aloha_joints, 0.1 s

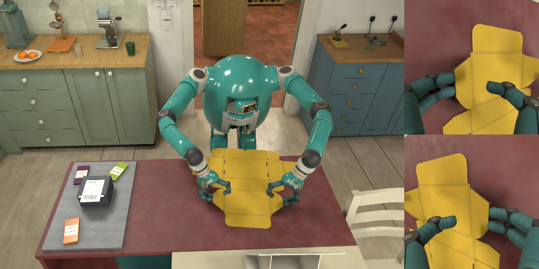R joints 90 51 -55 63 -81 76 -56, 657 -161 44, 13 44 -89, -8 -89 -45, 47, tips 0 -31 129, 12 33 130, -12 32 130. L joints 105 41 -81 49 -61 65 -75, 686 77 44, 14 -47 -87, -20 -88 44, 46, tips 0 31 129, 12 -32 130, -12 -32 130. Torso joints 434. Base. Camera 1515 -277 1113, -76 4 -64, 5 100 0
[1.836, 0.715, -1.420, 0.847, -1.069, 1.134, -1.318, 0.36, 0.000, 0.031, 0.129, 0.012, -0.032, 0.130, -0.012, -0.032, 0.130, 1.579, 0.891, -0.963, 1.092, -1.421, 1.332, -0.972, 0.37, 0.000, -0.031, 0.129, 0.012, 0.033, 0.130, -0.012, 0.032, 0.130, 0.434, 0.000, 0.000, 0.000]

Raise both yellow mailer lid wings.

[1.822, 0.710, -1.365, 0.829, -1.014, 1.148, -1.365, 0.34, 0.000, 0.031, 0.129, 0.012, -0.028, 0.130, -0.012, -0.028, 0.130, 1.567, 0.878, -0.919, 1.077, -1.365, 1.316, -1.006, 0.34, 0.000, -0.031, 0.129, 0.012, 0.027, 0.130, -0.012, 0.028, 0.130, 0.433, 0.000, 0.000, 0.000]
